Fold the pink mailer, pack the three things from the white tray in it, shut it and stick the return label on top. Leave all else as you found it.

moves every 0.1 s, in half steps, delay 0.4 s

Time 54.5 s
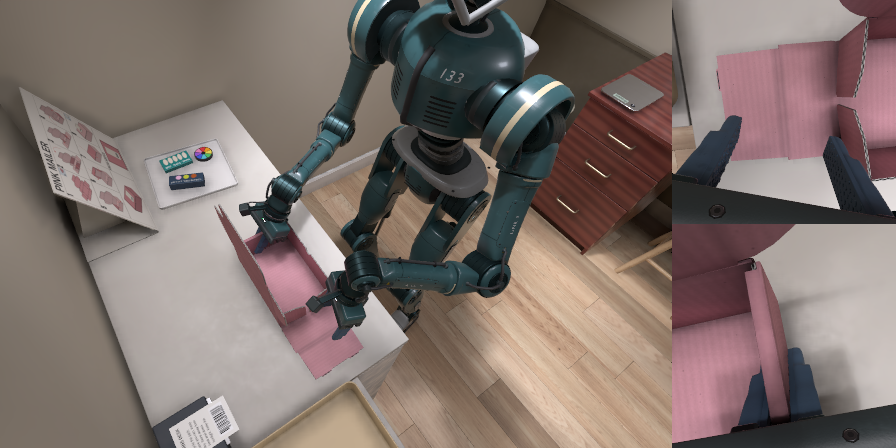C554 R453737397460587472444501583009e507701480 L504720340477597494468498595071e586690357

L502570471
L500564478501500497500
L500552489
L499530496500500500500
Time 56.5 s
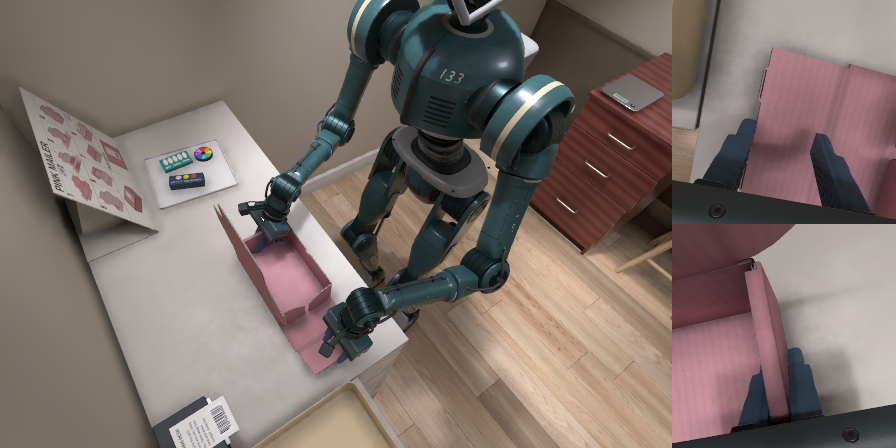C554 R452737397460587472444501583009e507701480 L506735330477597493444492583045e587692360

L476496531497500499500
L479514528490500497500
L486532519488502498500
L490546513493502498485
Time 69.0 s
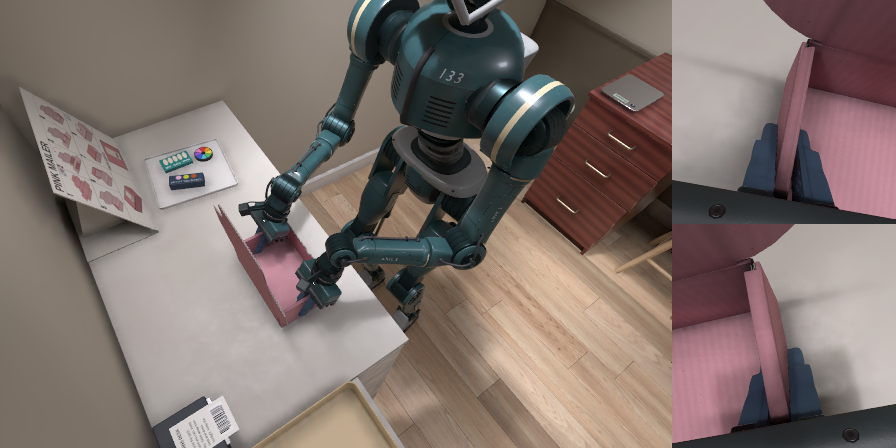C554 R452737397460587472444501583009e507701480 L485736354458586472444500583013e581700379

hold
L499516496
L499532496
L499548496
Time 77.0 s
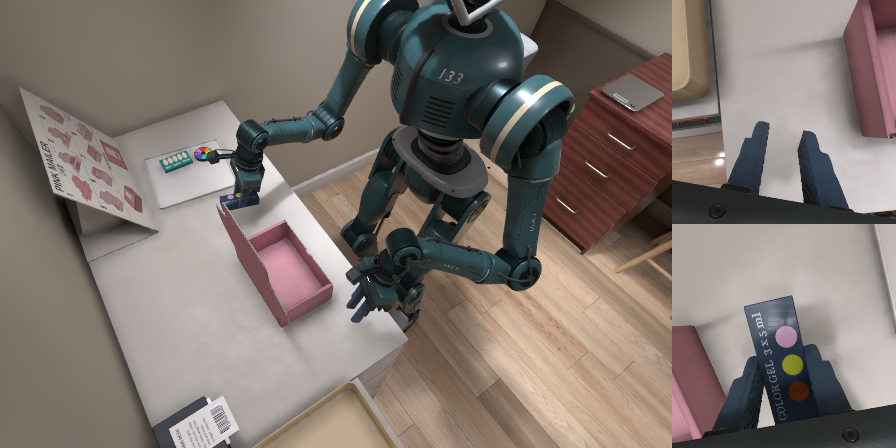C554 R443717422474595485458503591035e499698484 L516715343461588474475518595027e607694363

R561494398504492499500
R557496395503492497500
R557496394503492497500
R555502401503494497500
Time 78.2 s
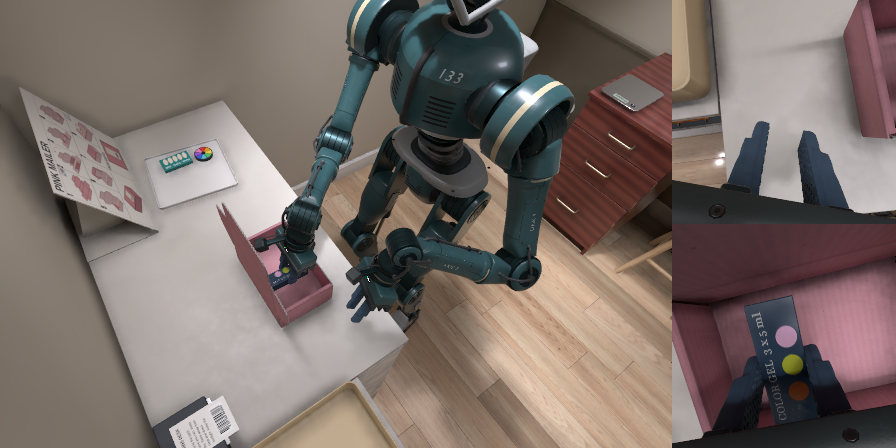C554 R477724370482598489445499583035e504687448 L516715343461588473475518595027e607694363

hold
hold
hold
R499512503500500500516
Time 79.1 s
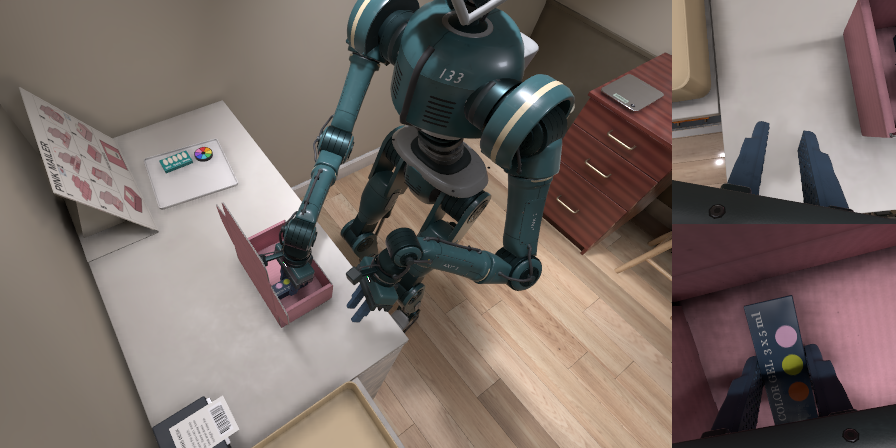C554 R477737369485598490445500583041e505686448 L516715343461588473475518595027e607694363

R503418501494500507500
R504398500495500509500
R500402506495500509500
R479436539497500508500
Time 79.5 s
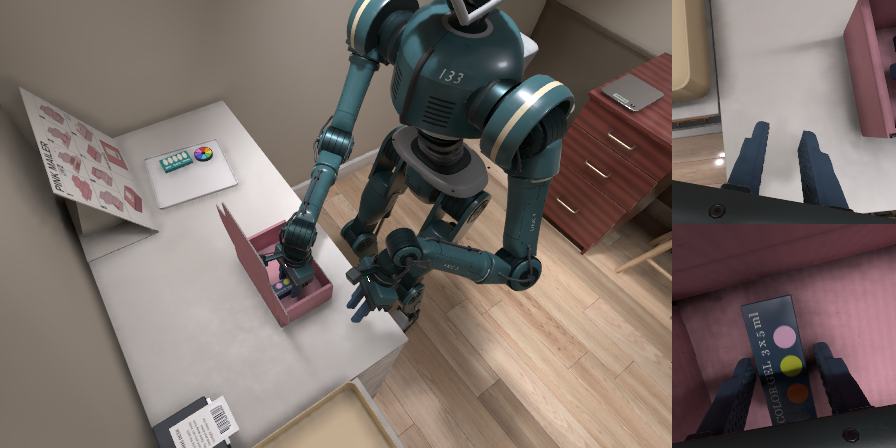C554 R477736370485598490445500583051e505687448 L516715343461588474475518595027e607694363

R456474578498500505500
R442494603498500505500
R437500607498500505500e469532594
R434504606497500503500
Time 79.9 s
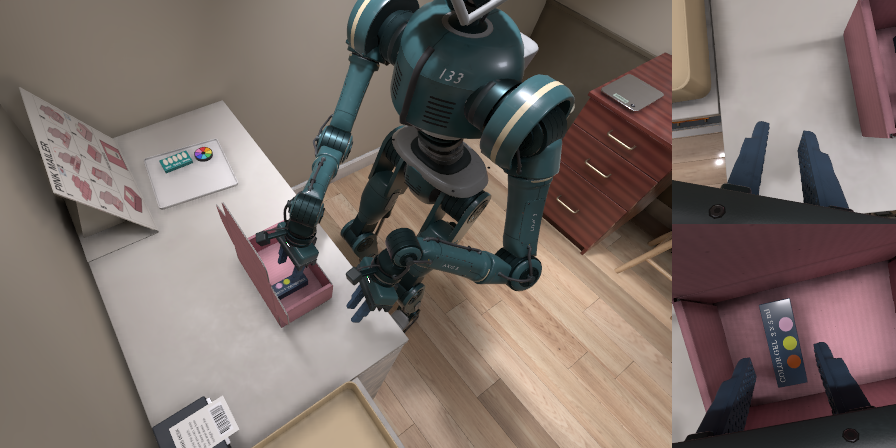C554 R477716371479597485444501583051e504687449 L516715343461588474475518595027e607694363

R432504605499500503500
R430504601499500503500
R425504599499500503518
R422506596
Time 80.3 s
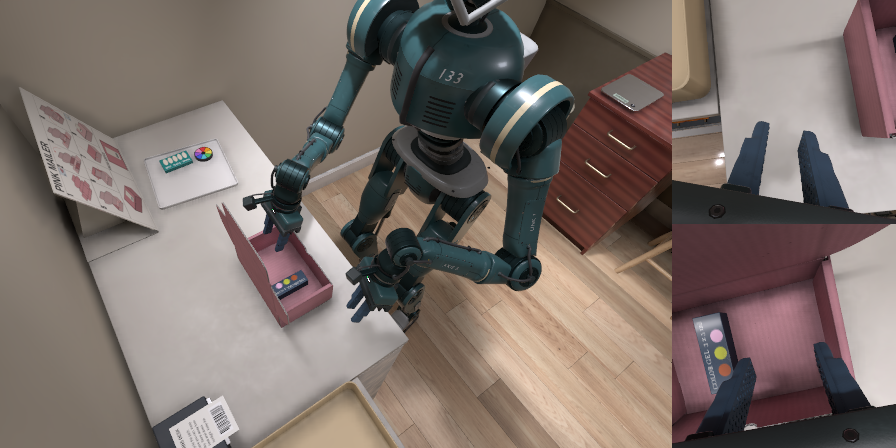C554 R465715393475595483444500583051e499694465 L516715343461588474475518595027e607694363

R419506595499502503500
R418508593
R417508589501500502500
R412508587
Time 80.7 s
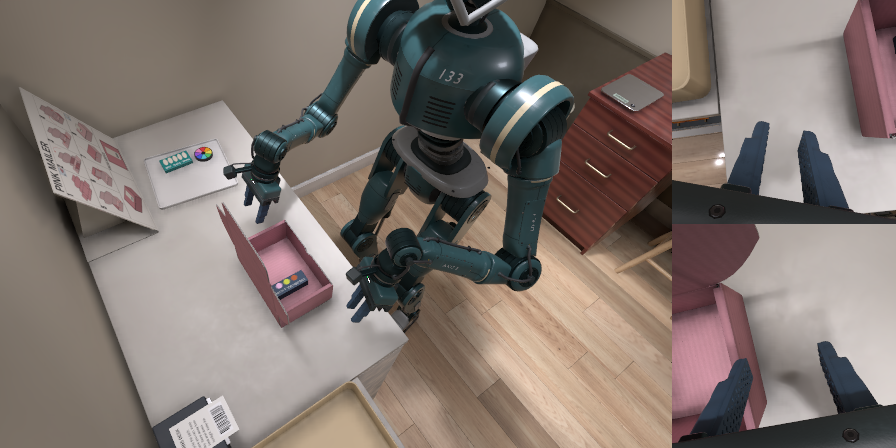C554 R450715414473594481444500583061e494696485 L516715343461588474475518595027e607694363

R411510585
R408512584
R408512582
R406510583
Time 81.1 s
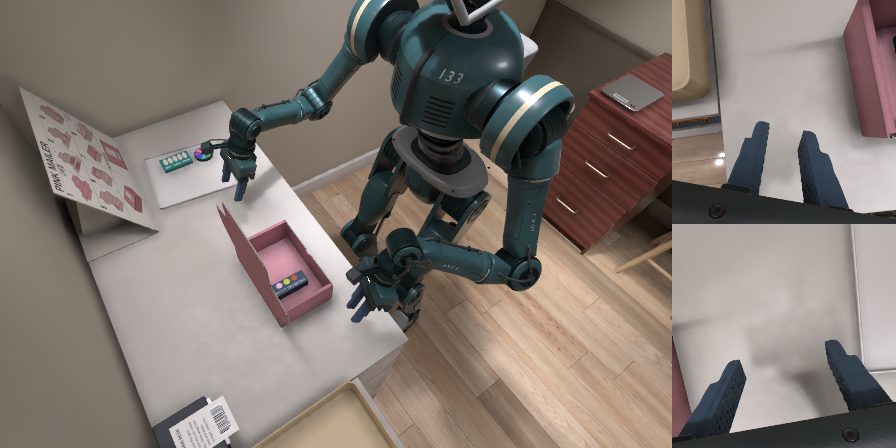C554 R432717434472594481444500583069e490694500 L516715343461588474475518595027e607694363

R408510582
R408510582
R408510582500500500500
R408510582
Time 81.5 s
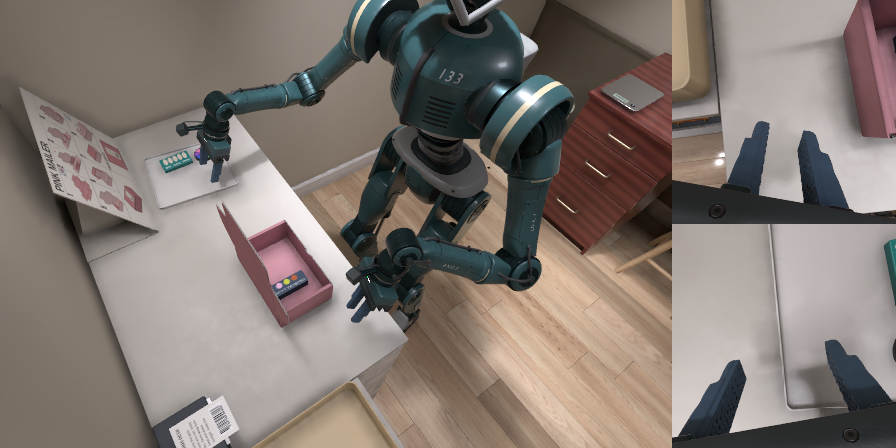C554 R412720452472594481444500583069e484689509 L516715343461588474475518595027e607694363

R416510576
R448506549
R483502516
hold
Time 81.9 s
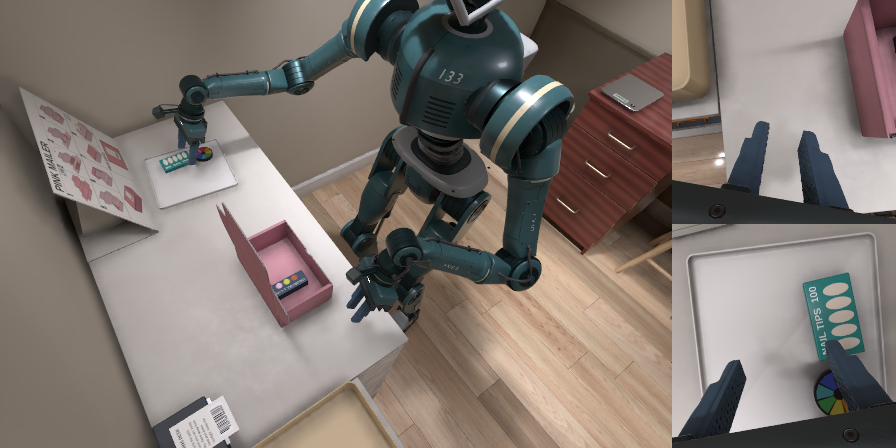C554 R392722470472594481444500583069e477682512 L516715343461588474475518595027e607694363

hold
R496546491
R490586485
R491580484500498500500
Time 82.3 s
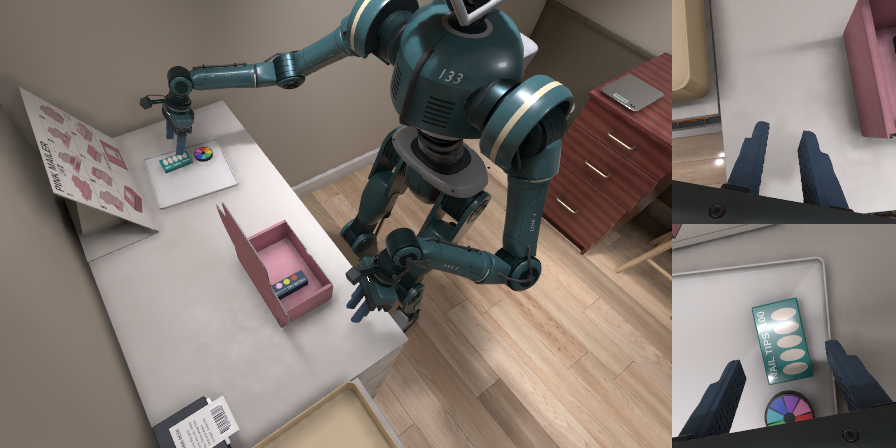C554 R383723478472594480444500583069e470676511 L516715343461588474475518595027e607694363

R494546491
R497520499
hold
hold
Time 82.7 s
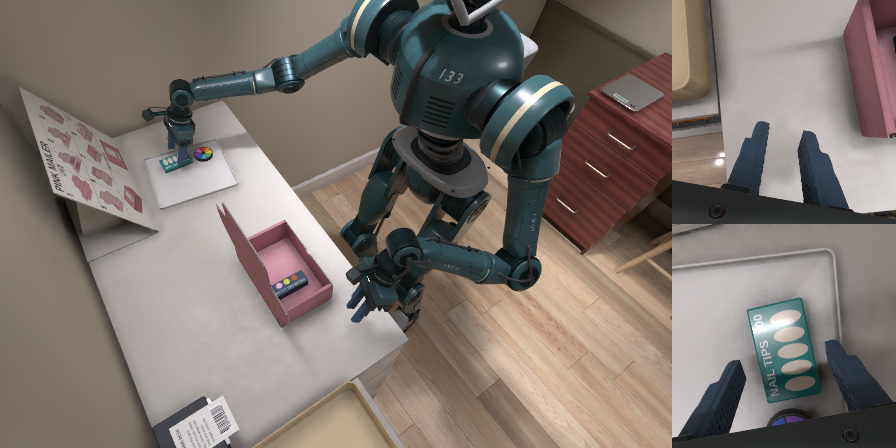C554 R381734476472594481444500583069e470677507 L516715343461588474475518595027e607694363

R499500498500500500460
R500500500500500500460
R500500500500500500460
R500500500500500500460
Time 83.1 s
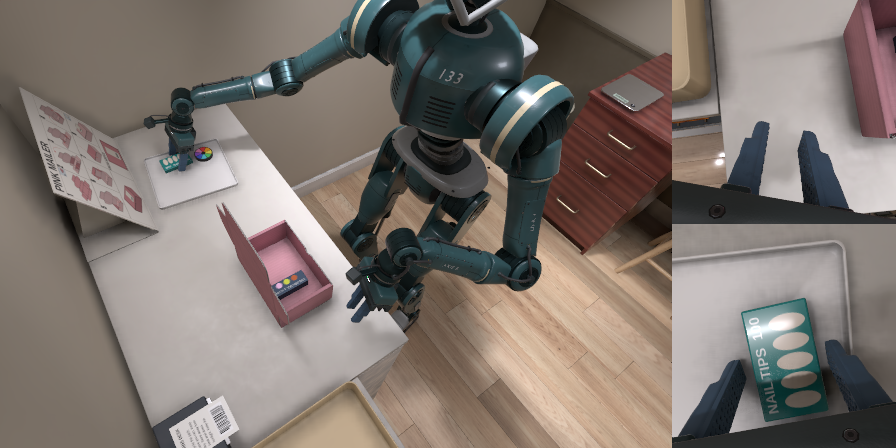C554 R380738475471594480444500583069e469677504 L516715343461588474475518595027e607694363

R500500500500500500490
R500500500500500500490
R500500500500500500490
hold
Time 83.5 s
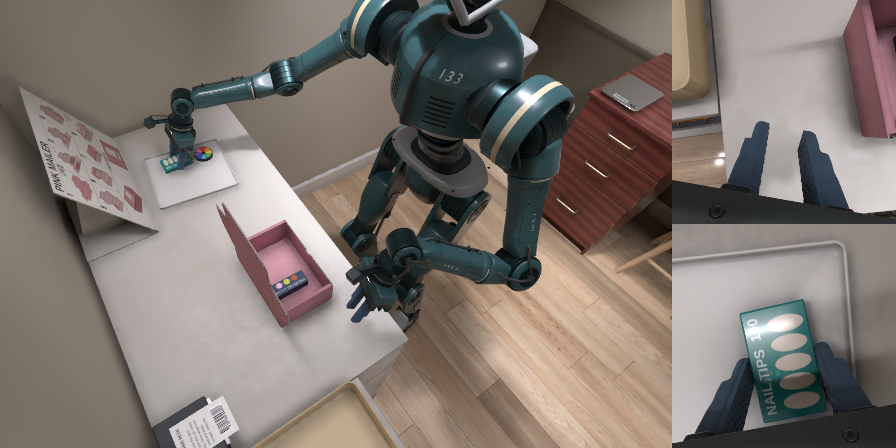C554 R380738475471594480444500583051e469677504 L516715343461588474475518595027e607694363

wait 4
R506464493
R517430483
R542434464
R567456446
R584474430
R592480423
R597484419
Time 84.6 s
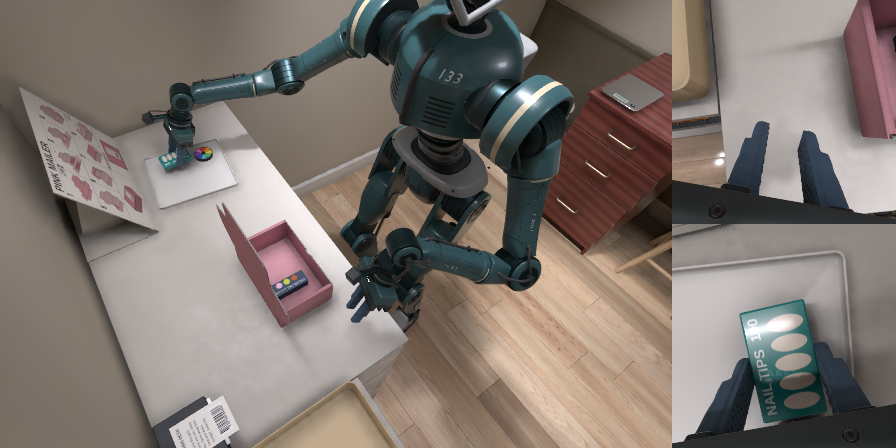C554 R382731474471594481444500583051e470677507 L516715343461588474475518595027e607694363

R599486418500502500500
R599486418
R599486418
R596484421
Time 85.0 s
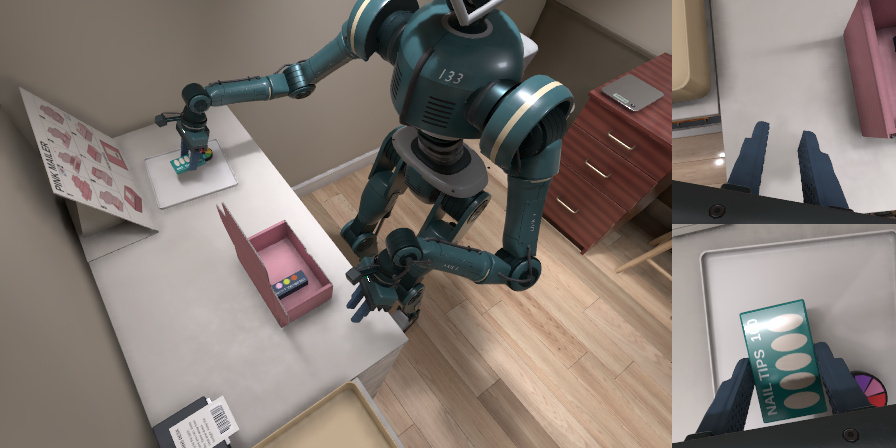C554 R399723460471594481444500583051e478684510 L516715343461588474475518595027e607694363

R597484420
R595484419
R593486420
R588486418
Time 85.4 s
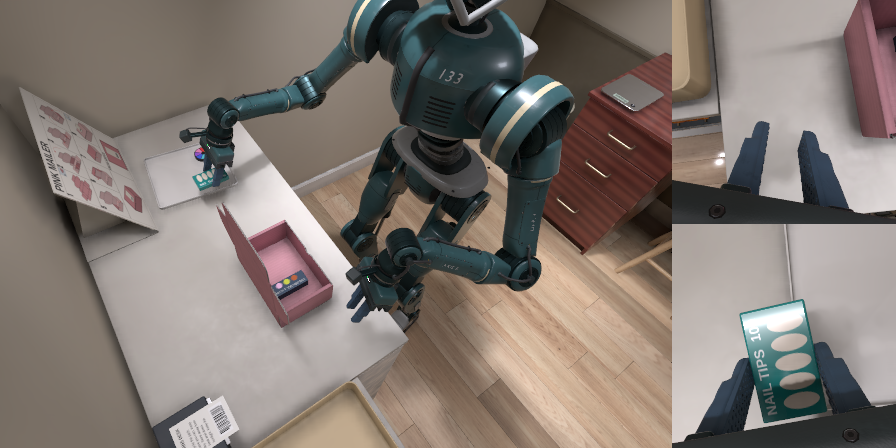C554 R420720443471594481445499583051e486691506 L516715343461588474475518595027e606694363

R579488417
R571492414
R565496414
R555496411
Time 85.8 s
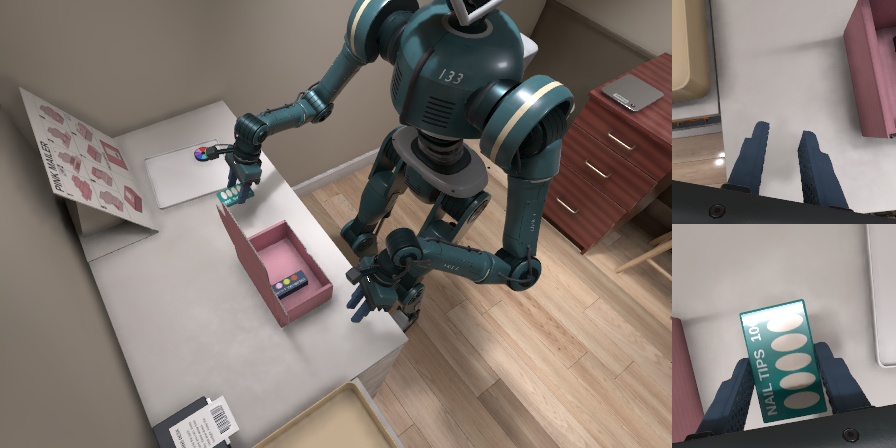C554 R440717426471594481445499583051e491695496 L516715343461588473475518595027e606694363

R547498412
R542508417498500501500
R535520426
R523544450
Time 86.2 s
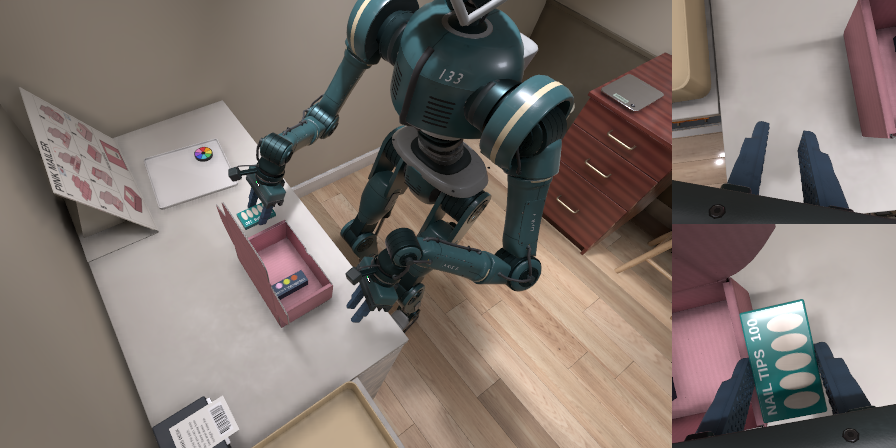C554 R456715408471594482445499583051e496697482 L516715343461588473475518595027e606694363

R510572472
R503592490
R499594498
R499572503
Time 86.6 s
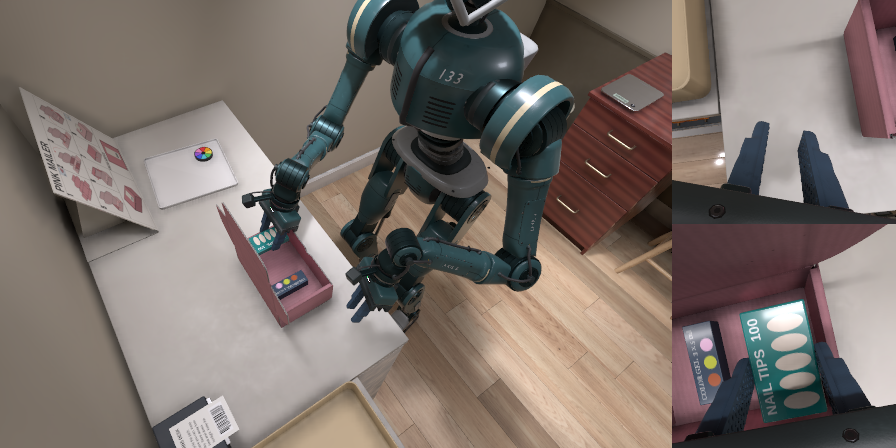C554 R465717390471594482445499583051e499695467 L516715343461588473475518595027e606694363

R499542503
R499518503
hold
hold
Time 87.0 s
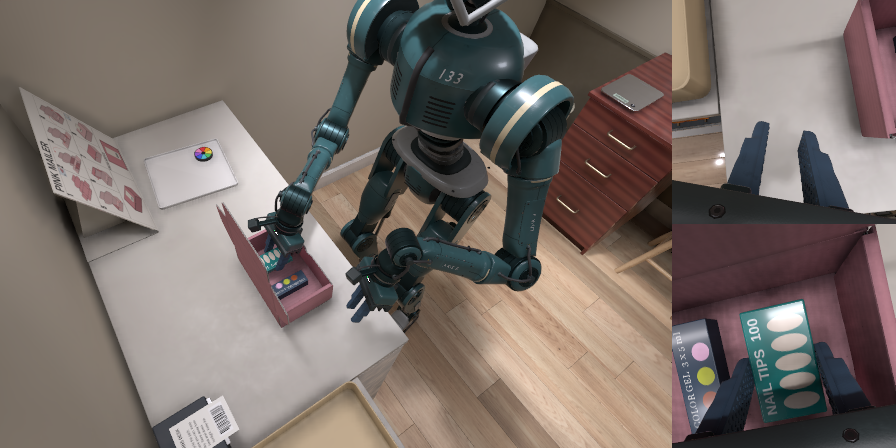C554 R466734385471594481445500583051e503696467 L516715343461588474475518595027e607694363

hold
R499512503500500500515
hold
hold
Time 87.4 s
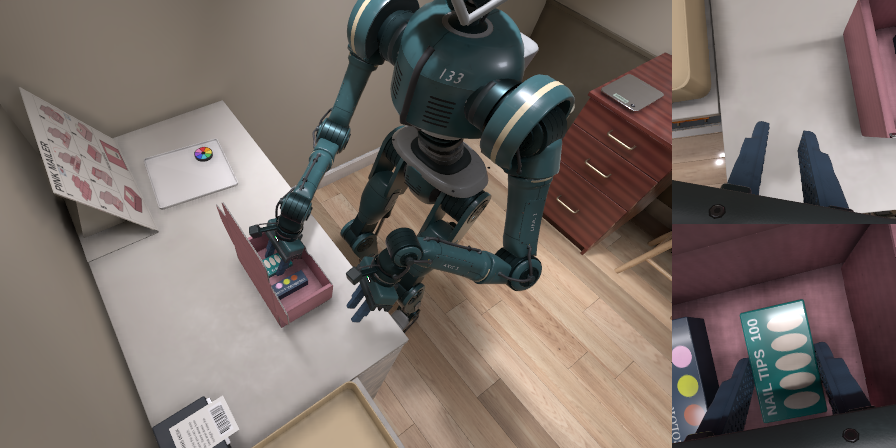C554 R466738385471594481445500583051e504697468 L516715343461588473475518595027e607694363

hold
R503502501
R505468502
R505428502
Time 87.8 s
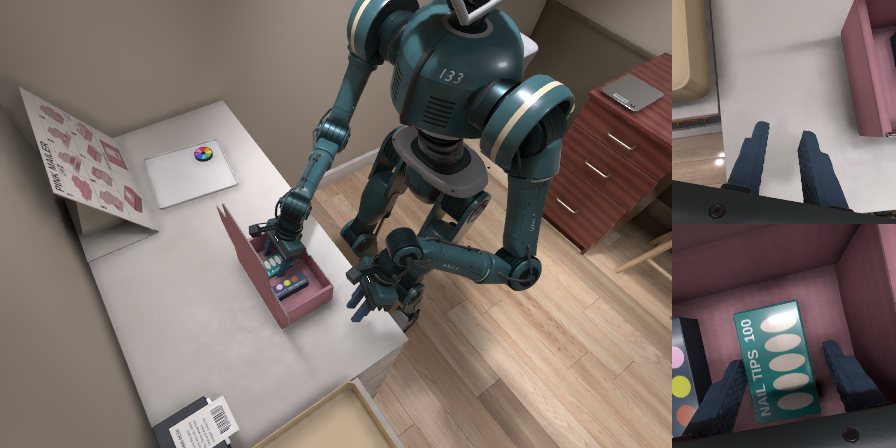C554 R466738386471594480445501583065e504697468 L516715343461588473475518595027e607694363

R504414500
R503426497
R499436498502500499500
R495442509502498499500e480488493
R481462538504492500500
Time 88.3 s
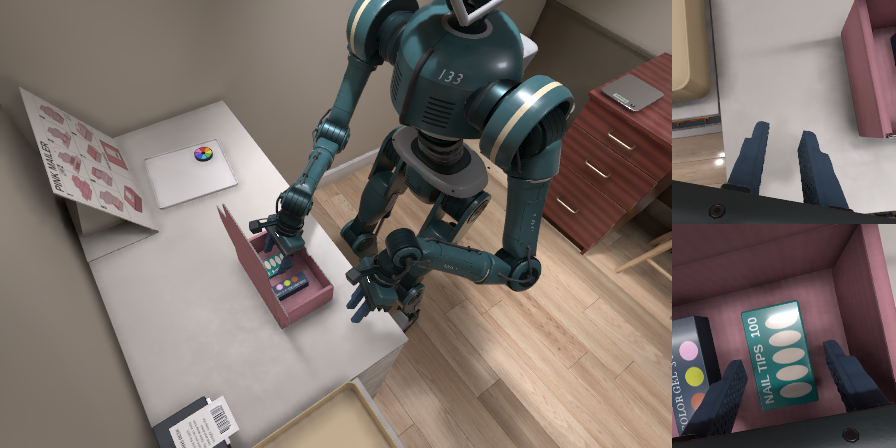C554 R467731386471594480445500583066e503697468 L516715343461588474475518595027e607694363

R465484570505484502500
R454498589506482500500
R449502593506480500500
R445504595506480500500
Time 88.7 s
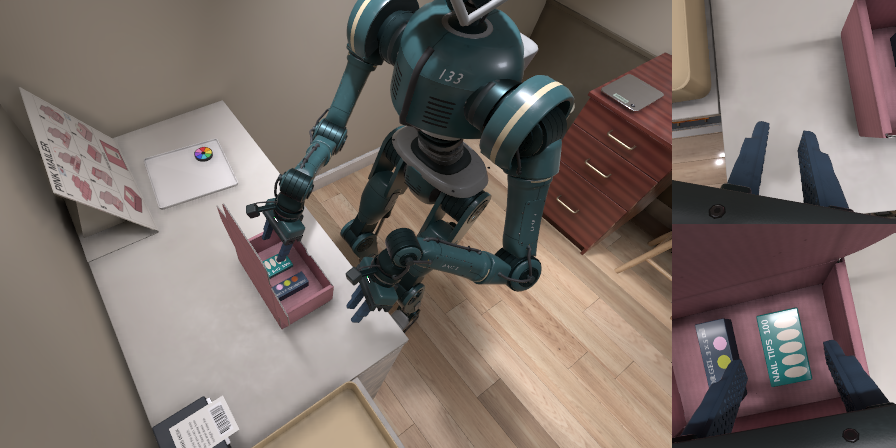C554 R467717387472594481444500583066e500694465 L516715343461588474475518595027e607694363

R445504595506480500516
R441506596506480498500
R441506595506480498500
R438508598506480498500
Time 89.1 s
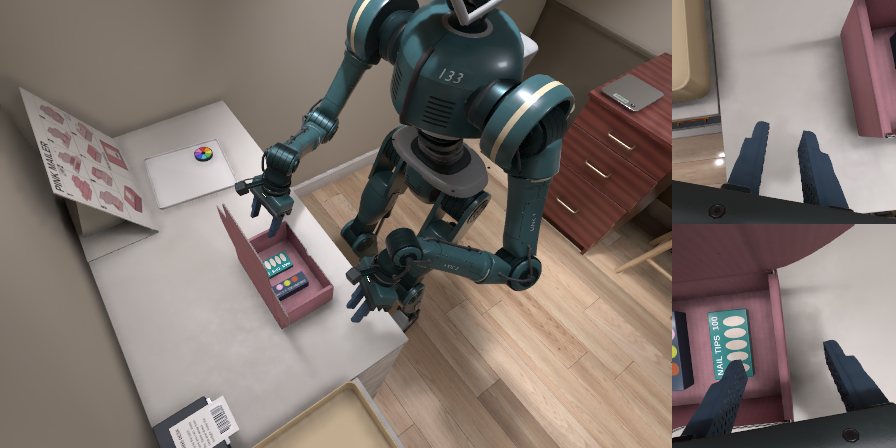C554 R458715404473594481434496575066e494696480 L516715343461588474475518595027e607694363

R436508599505480496500
R433510598505480496500
R434510595504480494500
R431510598504480494500
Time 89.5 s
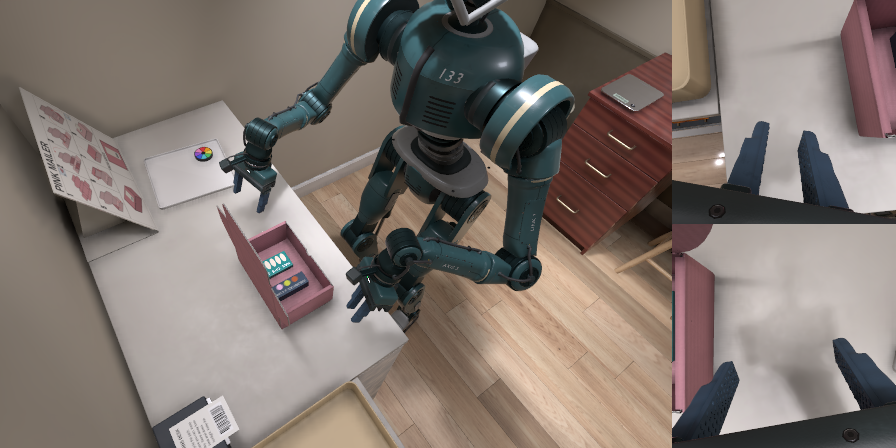C554 R446716424477595481423494564082e489694498 L516715343461588474475518595027e607694363

R430510599504480494500
R431510598505478496500
R431510596505478496500
R431510598504480494500
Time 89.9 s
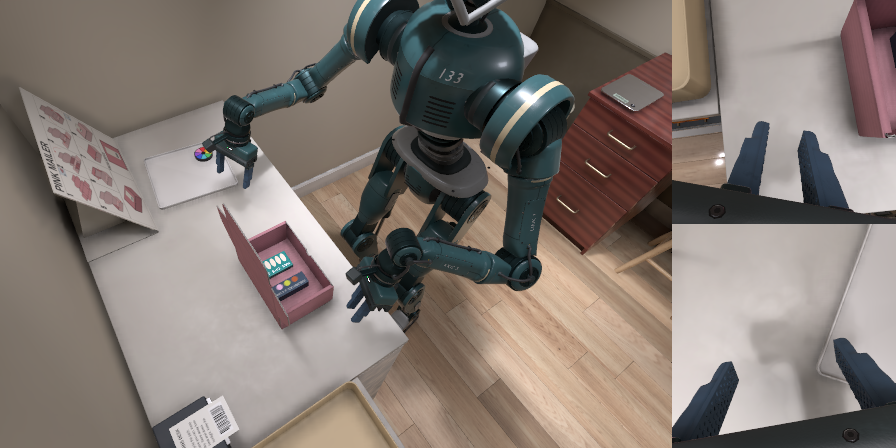C554 R432718445483597481414495551082e485687514 L516715343461588474475518595027e607694363

R431510598504480494500
R431510598505480496500
R437510590505480496500
R462506556503488497500
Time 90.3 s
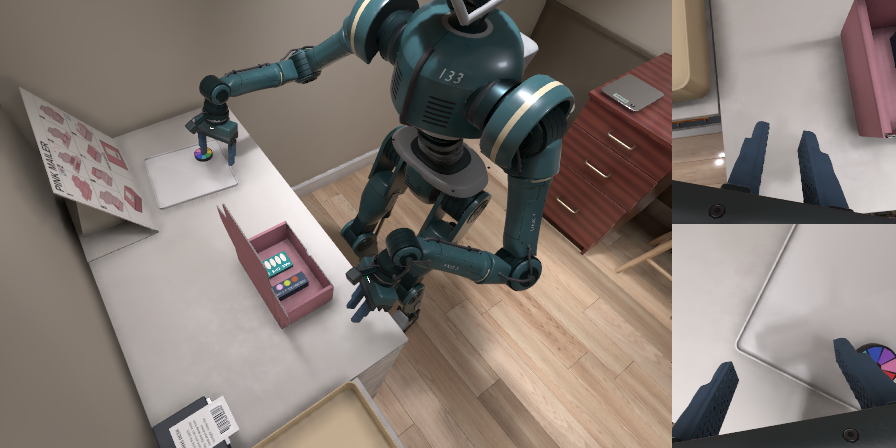C554 R417720466489598481407497536082e480679525 L516715343461588474475518595027e607694363

R487502520
hold
hold
R498548490
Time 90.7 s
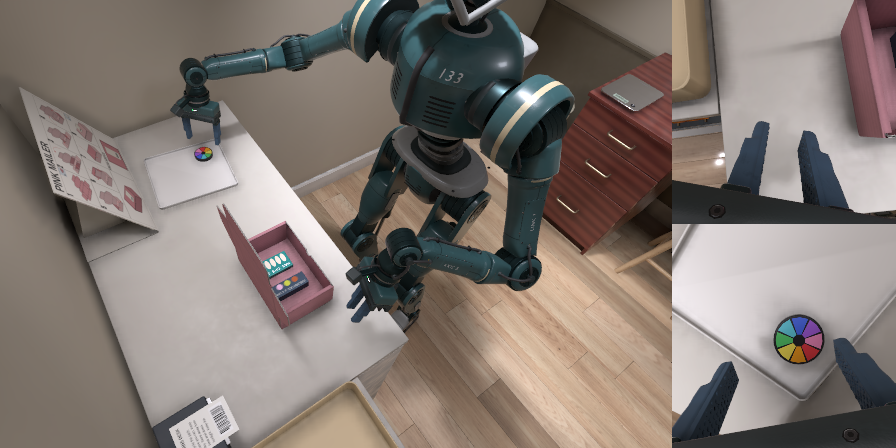C554 R403723487496598482402500522082e474671526 L516715343461588474475518595027e607694363

R497590482
R497582482500498500500
R498546490501498502460
R500518494501500502460
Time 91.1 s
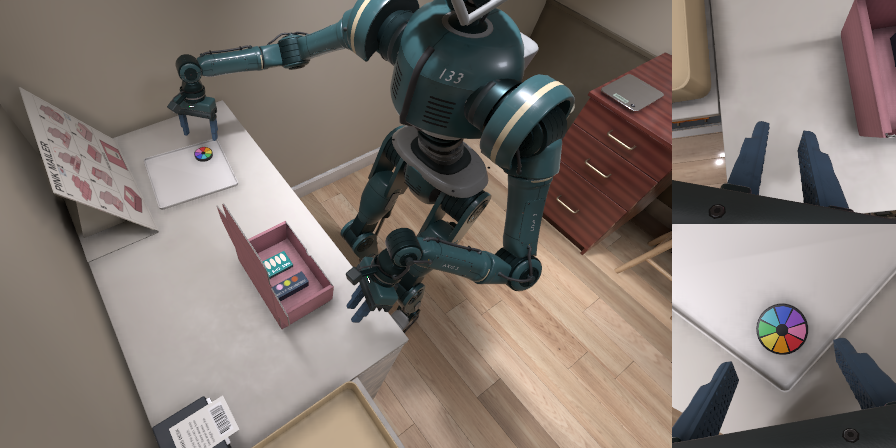C554 R401723489497598483402500520082e473670526 L516715343461588474475518595027e607694363

R501506497500500500460
R500502500500500500460
R500500500500500500460
R500500500500500500490
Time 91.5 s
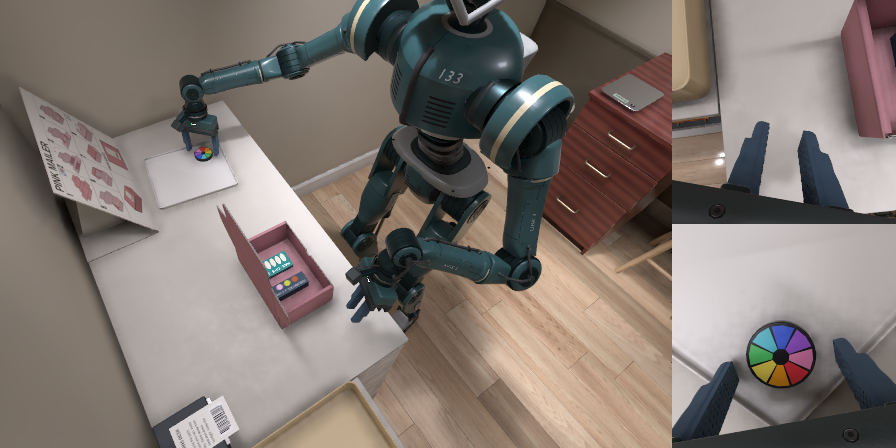C554 R400738486497598483402500519077e473674520 L516715343461588474475518595027e607694363

R500500500500500500490
R500500500500500500490
hold
hold
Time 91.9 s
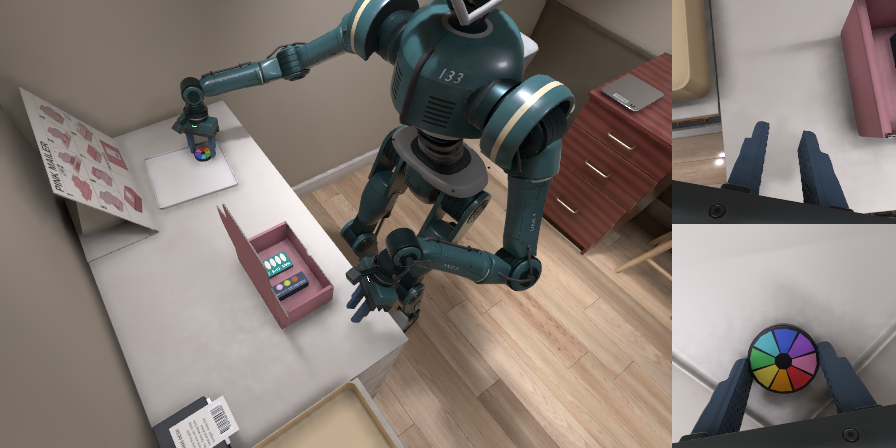C554 R400738486497598483402500520056e473675519 L516715343461588474475518595027e607694363

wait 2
R505464491500502500500
R512430480499504503500
R531432458499510503500
R550456435497516503500
R561474415495518504500e530532499
R567482409495520504500
R570484405495520504500
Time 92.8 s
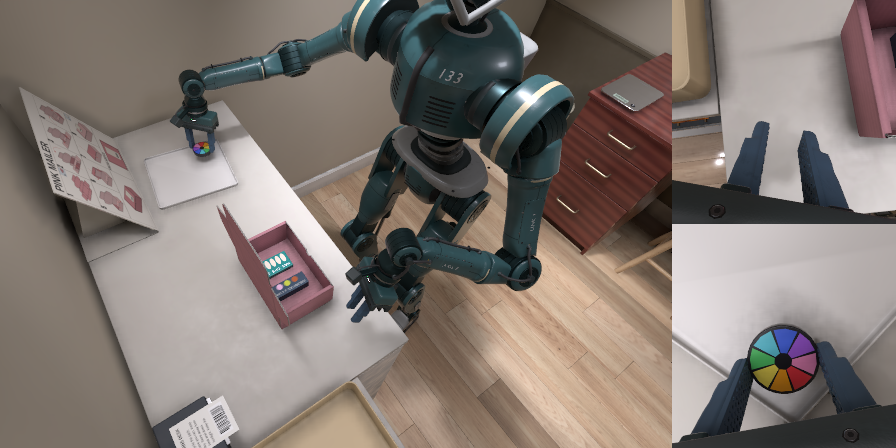C554 R402729483495598483402498522056e474674522 L516715343461588474475518595027e607694363

R570484405495520504500
R570486405495522504500
R570484405496522506500
R570484405496520506500
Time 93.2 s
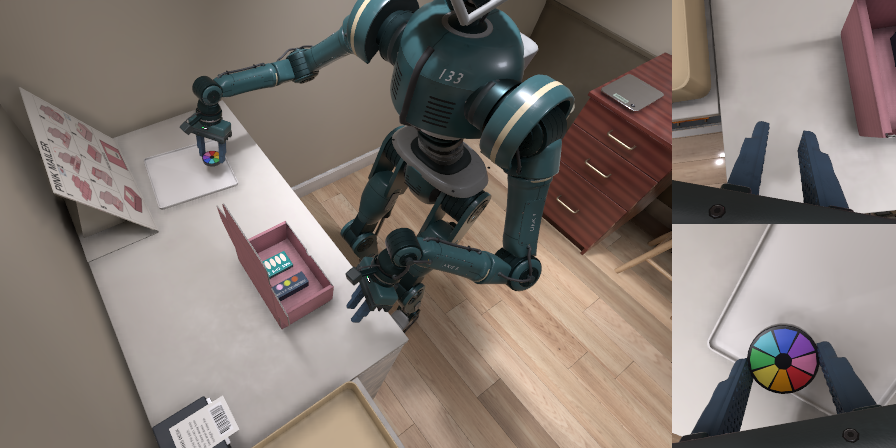C554 R415723465489598482407496535056e479679523 L516715343461588474475518595027e607694363

R570486405495520504500
R566486407495522504500
R564486408496520501500
R563490408498520501500
